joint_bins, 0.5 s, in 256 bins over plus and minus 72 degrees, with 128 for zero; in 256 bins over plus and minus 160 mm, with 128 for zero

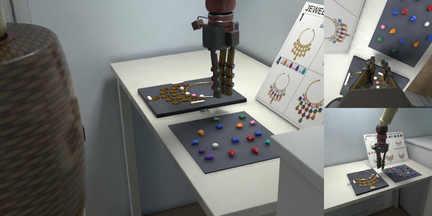R joints -18 46 31 72 1 29 89, 639 199 847, 1 1 -100, -95 -32 -1, 19. Torso joints 373. Camera 57 -674 1246, 39 83 -39, 90 -44 -6

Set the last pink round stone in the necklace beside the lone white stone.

144 128 130 129 128 125 117 37 128
